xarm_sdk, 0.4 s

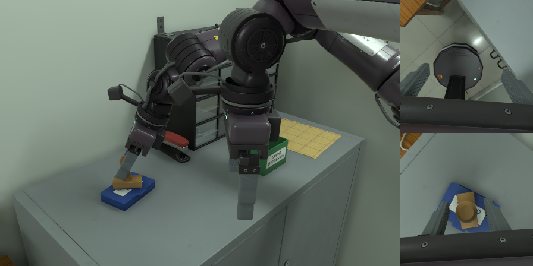R 659 -300 73, 47 0 -88, 0 -100 0, 52. L 442 -50 191, 0 0 -100, 0 -100 0, 110. Camera 512 392 482, -2 -90 -43, -100 2 2
right.set_servo_cartesian([659.1, -299.9, 73.1, -179.9, -28.0, -0.1])
right.set_gripper_position(405)
left.set_servo_cartesian([441.8, -49.6, 191.0, -179.9, 0.1, 0.0])
left.set_gripper_position(850)

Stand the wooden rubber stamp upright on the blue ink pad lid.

right.set_servo_cartesian([652.8, -300.1, 86.6, -179.9, -28.1, -0.1])
left.set_servo_cartesian([441.3, -49.6, 191.3, -179.9, 0.0, 0.0])
